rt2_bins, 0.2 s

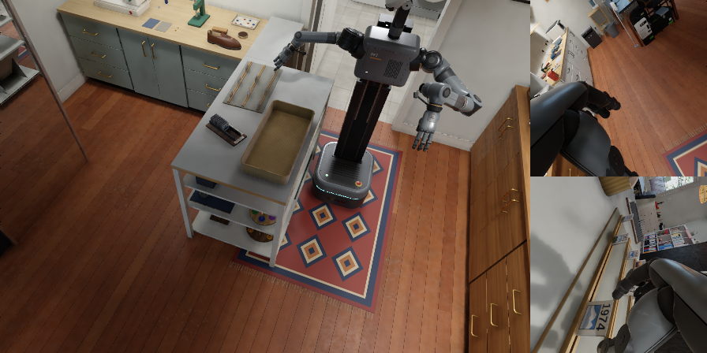R -128 -635 72, 1 -58 -82, 99 -13 10, 36, tips 16 10 124, 27 82 125, 6 43 75, -13 40 66. L 570 207 380, 0 0 -100, -100 0 0, 96, tips 17 13 122, 29 -106 123, 6 -107 125, -18 -107 121. Base. Camera 1910 -187 1583, -59 -13 -79, -29 96 6

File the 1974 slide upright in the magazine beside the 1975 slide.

0 128 128 121 128 128 130 160 128 128 128 128 128 128 128 128 128 128 128 128 128 128 128 128 128 128 0 128 128 128 128 128 128 128 128 128 128 128 128 128 128 128
